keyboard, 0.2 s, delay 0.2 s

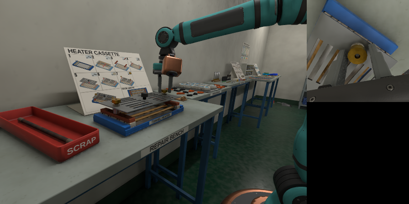R 57 124 706, 0 100 1, 99 0 14, 36. Camera 217, 1 25 97, 100 -3 0

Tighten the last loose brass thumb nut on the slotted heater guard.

> q1
